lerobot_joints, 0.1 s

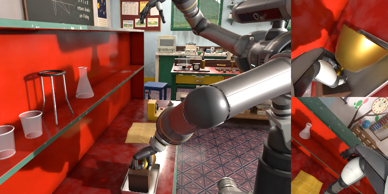R joints 127 41 -66 93 -99 105 -131, 584 -174 1343, 0 0 -100, 100 0 0, 81, tips 13 -10 103, 18 89 104, 3 90 105, -11 90 102, -24 88 86. L joints 92 39 -119 107 25 -72 90, 570 179 796, 1 30 -96, -100 -1 -1, 15, tips 13 -26 104, 20 -53 105, 5 -55 104, -9 -34 55, -18 -33 50. Torso joints 230. Camera 438 846 1291, 17 -94 -28, -98 -17 0
{"right_j1.pos": 127.3, "right_j2.pos": 40.9, "right_j3.pos": -66.3, "right_j4.pos": 93.2, "right_j5.pos": -99.2, "right_j6.pos": 105.3, "right_j7.pos": -130.9, "right_grip.pos": 100, "right_thumb_x.pos": 12.5, "right_thumb_y.pos": -10.4, "right_thumb_z.pos": 103.3, "right_index_x.pos": 17.8, "right_index_y.pos": 89.0, "right_index_z.pos": 104.3, "right_middle_x.pos": 3.3, "right_middle_y.pos": 89.6, "right_middle_z.pos": 105.3, "right_ring_x.pos": -10.6, "right_ring_y.pos": 89.9, "right_ring_z.pos": 102.2, "right_little_x.pos": -23.7, "right_little_y.pos": 87.8, "right_little_z.pos": 85.8, "left_j1.pos": 91.7, "left_j2.pos": 38.7, "left_j3.pos": -119.2, "left_j4.pos": 106.9, "left_j5.pos": 25.3, "left_j6.pos": -71.9, "left_j7.pos": 90.0, "left_grip.pos": 18, "left_thumb_x.pos": 13.1, "left_thumb_y.pos": -26.3, "left_thumb_z.pos": 103.9, "left_index_x.pos": 19.7, "left_index_y.pos": -53.0, "left_index_z.pos": 104.6, "left_middle_x.pos": 5.1, "left_middle_y.pos": -54.5, "left_middle_z.pos": 104.4, "left_ring_x.pos": -8.5, "left_ring_y.pos": -33.8, "left_ring_z.pos": 55.1, "left_little_x.pos": -18.2, "left_little_y.pos": -32.8, "left_little_z.pos": 49.9, "t1.pos": 230.0}

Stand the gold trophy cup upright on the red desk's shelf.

{"right_j1.pos": 127.3, "right_j2.pos": 40.8, "right_j3.pos": -66.3, "right_j4.pos": 93.2, "right_j5.pos": -99.2, "right_j6.pos": 105.3, "right_j7.pos": -130.9, "right_grip.pos": 100, "right_thumb_x.pos": 12.5, "right_thumb_y.pos": -10.3, "right_thumb_z.pos": 103.3, "right_index_x.pos": 17.8, "right_index_y.pos": 89.0, "right_index_z.pos": 104.3, "right_middle_x.pos": 3.3, "right_middle_y.pos": 89.6, "right_middle_z.pos": 105.3, "right_ring_x.pos": -10.6, "right_ring_y.pos": 89.9, "right_ring_z.pos": 102.2, "right_little_x.pos": -23.7, "right_little_y.pos": 87.8, "right_little_z.pos": 85.8, "left_j1.pos": 91.7, "left_j2.pos": 38.7, "left_j3.pos": -119.2, "left_j4.pos": 106.9, "left_j5.pos": 25.3, "left_j6.pos": -71.8, "left_j7.pos": 90.0, "left_grip.pos": 0, "left_thumb_x.pos": 14.1, "left_thumb_y.pos": -42.3, "left_thumb_z.pos": 98.9, "left_index_x.pos": 18.7, "left_index_y.pos": -45.0, "left_index_z.pos": 102.6, "left_middle_x.pos": 5.1, "left_middle_y.pos": -46.5, "left_middle_z.pos": 102.4, "left_ring_x.pos": -8.6, "left_ring_y.pos": -33.8, "left_ring_z.pos": 52.1, "left_little_x.pos": -17.2, "left_little_y.pos": -32.8, "left_little_z.pos": 48.3, "t1.pos": 229.9}
